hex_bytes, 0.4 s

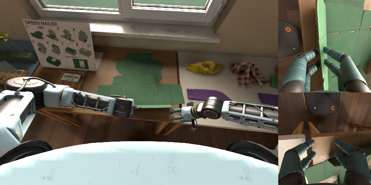R 214 631 179, -34 93 10, -94 -35 2, 50, tips 19 -33 131, 19 33 131, -19 33 131, -19 -33 131. L -59 612 232, 2 93 37, 5 -37 93, 0, tips 19 3 130, 19 -11 130, -19 -9 130, -19 4 130. Base. Head 0 62. Camera 1444, 0 88 47, 100 0 0

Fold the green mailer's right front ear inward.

7A880280F7FC80B7E68D5800800800800800800800800800800800800802803803800800800FFF800800800800800800800800800800800800800800800800800
